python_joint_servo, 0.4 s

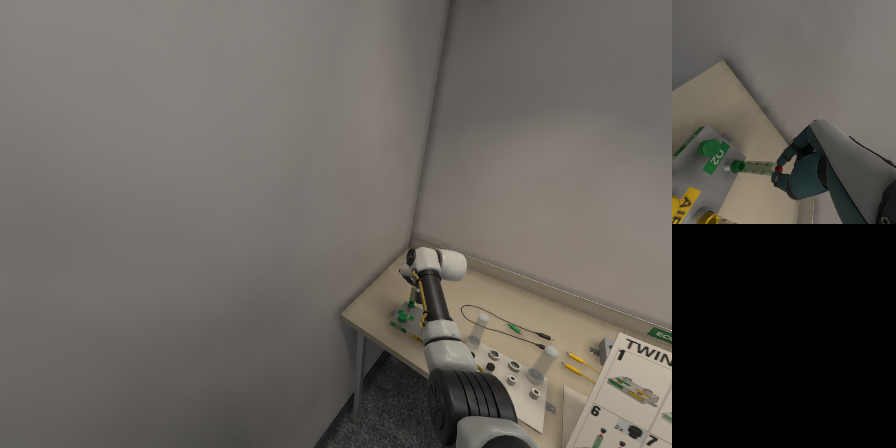R joints 53 -5 50 11 -60 -61, 727 -160 150, 37 -28 -88, 61 79 0, 2, tips 15 33 125, 16 56 126, 6 43 69, -10 41 61, -21 40 55. Torso joints 439. Base. Camera 84 10 719, 86 12 -49, 14 -99 0
arm.servo_j([0.926, -0.086, 0.873, 0.194, -1.047, -1.067])
arm.gripper.move(0.002)
arm.move_thumb(0.015, 0.033, 0.125)
arm.move_index(0.016, 0.056, 0.126)
arm.move_middle(0.006, 0.043, 0.069)
arm.move_ring(-0.010, 0.041, 0.061)
arm.move_little(-0.021, 0.040, 0.055)
torso.move(0.439)
base.move(0.000, 0.000, 0.000)

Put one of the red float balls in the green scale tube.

arm.gripper.move(0.010)
arm.move_thumb(0.015, 0.025, 0.124)
arm.move_index(0.015, 0.065, 0.126)
